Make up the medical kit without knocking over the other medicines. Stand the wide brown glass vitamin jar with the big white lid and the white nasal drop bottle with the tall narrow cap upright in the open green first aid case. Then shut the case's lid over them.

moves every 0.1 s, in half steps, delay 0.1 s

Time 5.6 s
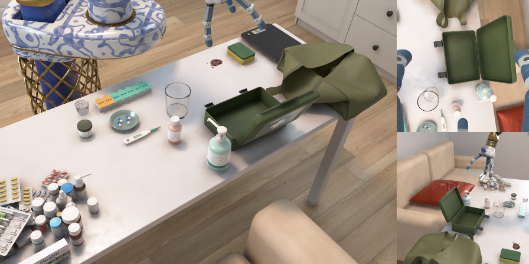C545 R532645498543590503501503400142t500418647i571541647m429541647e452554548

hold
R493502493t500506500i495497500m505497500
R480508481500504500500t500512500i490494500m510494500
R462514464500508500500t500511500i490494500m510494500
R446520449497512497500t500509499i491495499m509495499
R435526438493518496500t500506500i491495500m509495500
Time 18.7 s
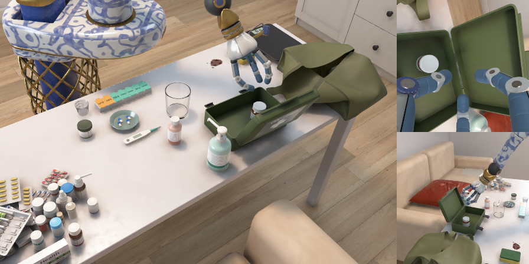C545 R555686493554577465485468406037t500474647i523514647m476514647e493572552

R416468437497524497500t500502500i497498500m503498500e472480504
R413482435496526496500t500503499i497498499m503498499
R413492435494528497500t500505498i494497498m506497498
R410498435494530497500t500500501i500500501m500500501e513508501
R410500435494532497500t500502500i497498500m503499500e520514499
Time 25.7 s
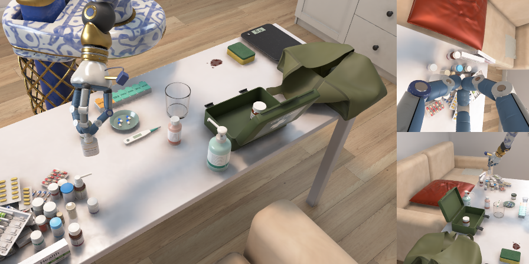C545 R451668420496571429412465469004t500489646i506503643m489507646e471570520

R590498565500474500500
R588500564501474501500
R589500563500472500500
R589500563501470499500
R589500563501470499500
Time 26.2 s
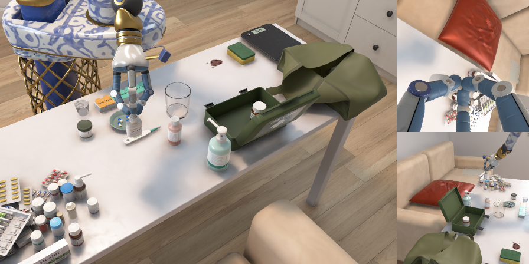C545 R473668436511570430420464451004t500489646i506503643m489507646e477566535

R589500563500470500500e494486541
R590502565500470500500e493488537
R588500564501470499500e494488536
R588500564501468499500e497492533
R588500564500470500500e497494530
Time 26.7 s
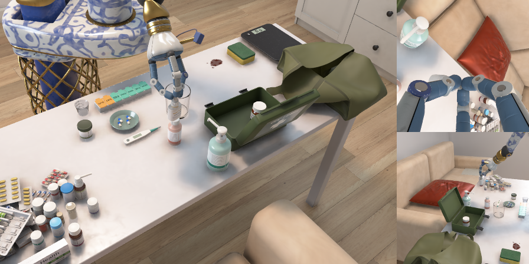C545 R499668454531571436438464430004t500489646i506503643m489507646e477563547

R589500563500470500500e497494527
R589500563501472499500e501498525
R589504563501472499500e508502524
R588514564500474500500e520508522
R585526561500474500500e534518519
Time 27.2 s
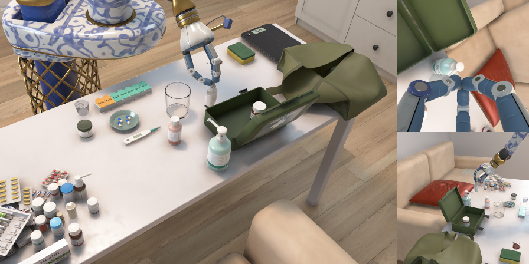C545 R523668471546571446458464417004t500489646i506503643m489507646e478562554

R578542557500476500500e554532518
R569560552501478499500
R558578541501482499500
R543594530500484500500
R525602518500488500500
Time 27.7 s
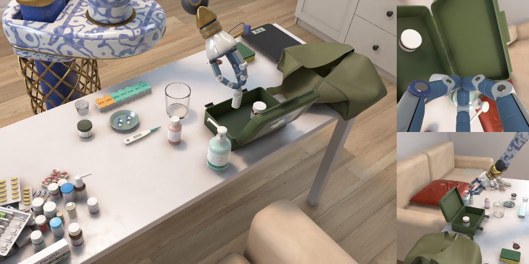C545 R542684485556571456474465410004t500489646i506503643m489507646e493572559

R509604508500492500500
R501590501e560584486
R500574500
R497550500
R497532500t500503499m503495498
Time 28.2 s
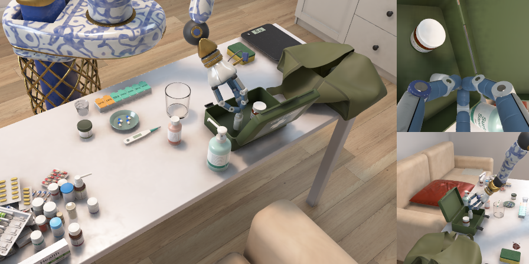C545 R544707487557571459479464409004t500489646i506503643m489507646e512594558

R497514500t500501499m501498499
R500504500t500499500i501500500m499500500
Rt500499500i501501500m499501500
Rt500498500i502501500m498501500
Rt500497500i503502500m497501500
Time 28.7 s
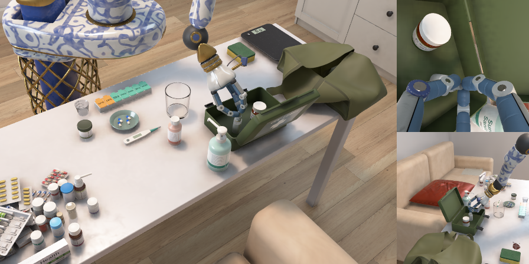C545 R544710487558571459479464409006t500488646i506503643m488508646e514598558

Rt500493500i506504501m494503500
Rt500492500i509505502m493503500
Ri509505503m495502501
Rm498501501
Ri504502502
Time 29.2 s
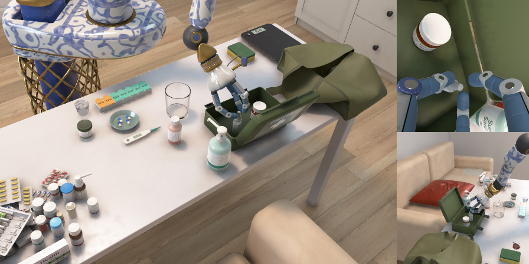C545 R544710487558571459479464409025t500479646i516509645m481511646e514598558

hold
hold
Rt500500501i501501500e503504506
Re508516518
Rt500499500i502501500m499500500e512524531
R500486500t500493500i506504500m494503500e504510528
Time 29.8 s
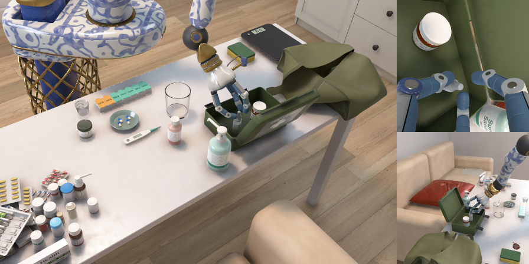C545 R544710487557571459479464409027t500478647i519511647m481511647e515599559

R500470500t500488500i511506500m489506500
R500448497499500501500t500484500i514508500m486508500
R501428499499496504500t500483500i515509500m484509500
R506418497496490513500t500486500i513508500m486508500
R508416494494486521500t500491500m491505500
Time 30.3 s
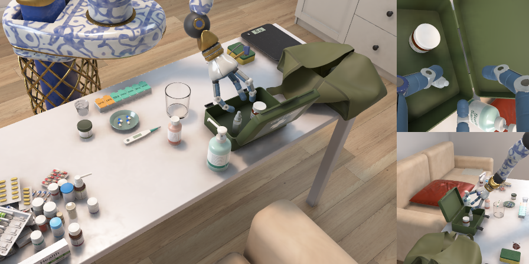C545 R544698487557572460482463409066t500458647i535520647m465520647e511592564

R512424490489482526500
R514432488489480529500
R517448488491480527500
R521454484492482523500
R525460479494482521500
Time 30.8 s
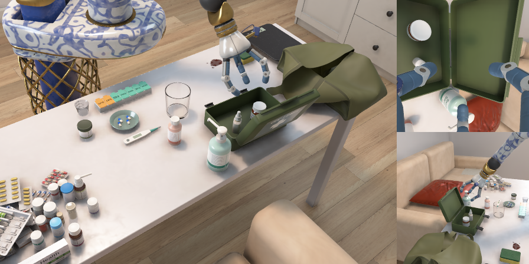C545 R547681484546580462506454411079t500452647i541524647m459524647e495573560

R530460474492480523500
R533468471492478526500
R539480468492478529500
R546488461492478529500
R555498453494478527500
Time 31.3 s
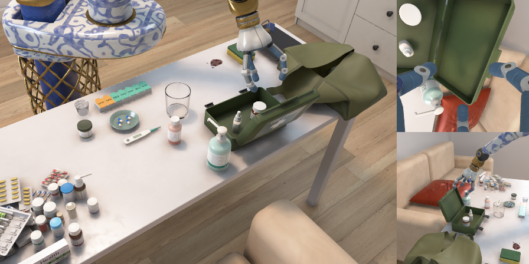C545 R556673477534587464533453418080t500452647i541524647m459524647e497575559

R561506447495478526500
R564514444496484518500
R562522446499490510500
R550538459
R535550472
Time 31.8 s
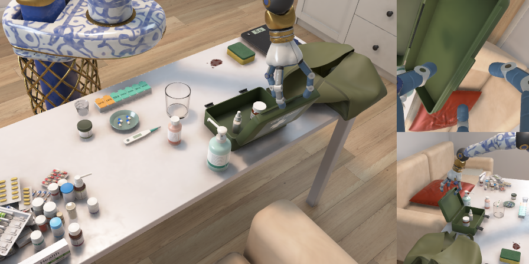C545 R571676463523591465552459425080t500452647i541524647m459524647e511594550

R519548485
R507540493
R501532499
R500524500
hold
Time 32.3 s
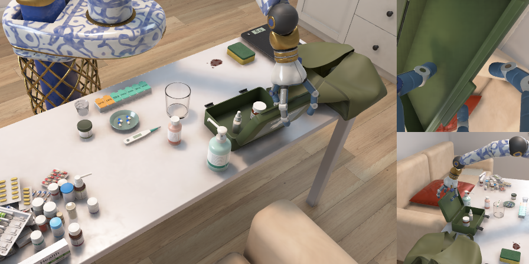C545 R574687460524591465552458425080t500452647i541524647m459524647e515603545

R500502500
hold
R500500500
R497498503
R492494512
R485490522497498500500
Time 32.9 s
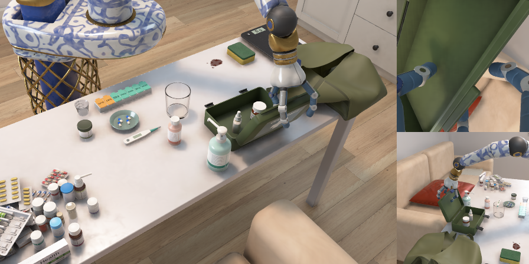C545 R574688461524591465551458425080t500452647i541524647m459524647e515603544

R481488529496498499500
R478486535496500496500t500501500i500499500m501500500
R470482543490502493500t500504499i495497499m505497499e482454554
R462480555486500492500t500508499i490494499m510494499e472444564
R458486562484500491500t500512498i485491497m514491497e463438559
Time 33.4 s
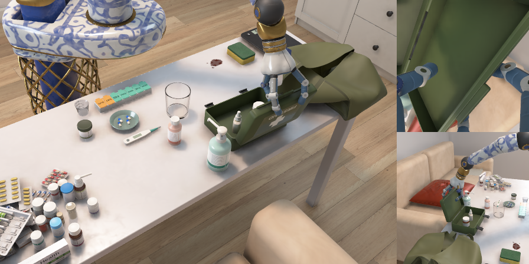C545 R569685468527588461550453428078t500453647i540524646m460524647e512594553

R456492561486500489500t500508499i491494498m509494498e456438544
R455500559486500489500t500499501i503502501m497501501e451440523
R454510561484502491500t500498501i505503502m495502502
R454520561484502491500t500498501i504502502m496502502e444444455
R456524558486500492500e453460448
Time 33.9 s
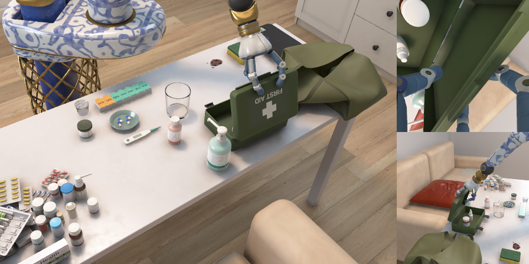C545 R557684486536578448544437436061t500461646i533520646m467519646e499577561

R463526556488498492500e476482467
R466532556491500495500e498498487
R468540552494500495500e514512497
R467548546494500495500e524522501
R470556543496500496500
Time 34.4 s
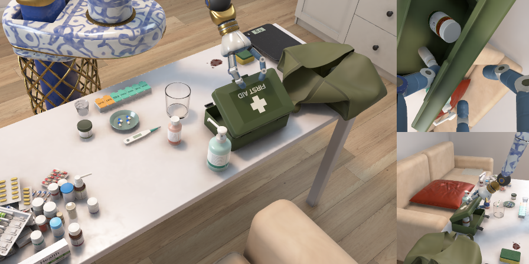C545 R547692500541570441540429443063t500460646i534520647m466519647e494573553

R474556539497500497500
R480552530499500499500
R484546523499500499500
R488538516t500501500
R490530510
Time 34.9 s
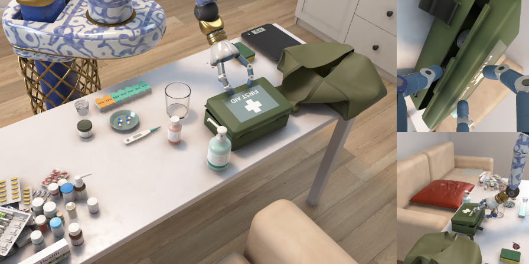C545 R542706508542567439538426445063t500460647i534520647m466519647e504582554

R495524506500500500500
R496518504
hold
hold
hold
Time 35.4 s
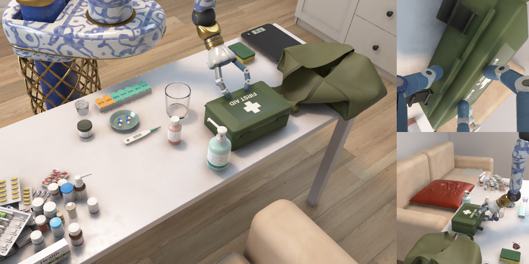C545 R540710509543567439538426445063t500461647i534520647m466520647e507587554

R490492513
R482478527t500497500i503500500m498500500
R480448530t500491500i507504500m493504500
R484424523t500486500i512507500m488507500
R489410514
